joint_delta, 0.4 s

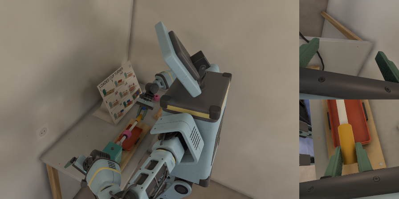R joints 71 65 -94 122 92 -38 -45, 318 -162 97, 0 66 -75, 100 -1 -1, 25. L joints 64 89 -80 132 39 -53 -21, 380 399 149, 55 2 -83, 83 11 55, 110. Torso joints 505. Base. Camera -65 911 1135, 24 -76 -61, -90 -40 14

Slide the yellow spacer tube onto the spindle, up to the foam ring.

R500486499502482501524497
